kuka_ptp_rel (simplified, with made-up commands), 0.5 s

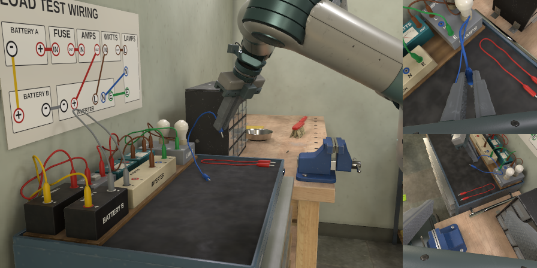R joints 117 66 -46 108 -49 105 -171, 391 -315 428, 33 55 -76, 86 -51 0, 128. L joints 119 31 -104 118 -94 60 56, 604 22 148, 44 -31 -84, -59 -81 0, 11. Torso joints 677. Base. Camera 362 1097 344, 26 -94 -20, -96 -27 -1

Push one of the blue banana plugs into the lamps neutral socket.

R: PTP_REL {A1 0.10, A2 -0.06, A3 0.02, A4 -0.20, A5 0.02, A6 0.14, A7 -0.02}
L: PTP_REL {A1 -9.58, A2 -0.18, A3 3.31, A4 -16.84, A5 -2.59, A6 -20.51, A7 -22.42}
L: GRIP(0.3)
SET_torso({t1 -1.1})
